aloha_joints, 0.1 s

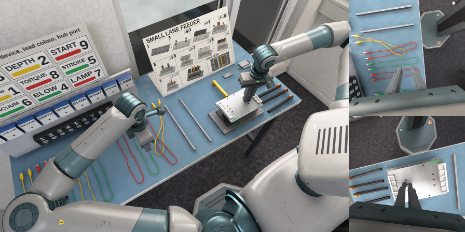R joints 110 54 -107 132 -82 81 -82, 449 -248 969, 0 0 -100, 37 93 0, 9. L joints 106 58 -90 130 105 -95 -17, 450 277 1039, 0 0 -100, -100 0 0, 32. Torso joints 673. Base. Camera 96 315 1775, 47 -23 -85, -50 -87 -4
[1.856, 1.015, -1.569, 2.263, 1.841, -1.660, -0.305, 0.25, 1.921, 0.935, -1.874, 2.311, -1.429, 1.418, -1.426, 0.07, 0.673, 0.000, 0.000, 0.000]

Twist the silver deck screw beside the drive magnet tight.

[1.857, 1.015, -1.569, 2.263, 1.841, -1.660, -0.305, 0.25, 1.948, 0.930, -1.910, 2.312, -1.427, 1.395, -0.774, 0.00, 0.673, 0.000, 0.000, 0.000]
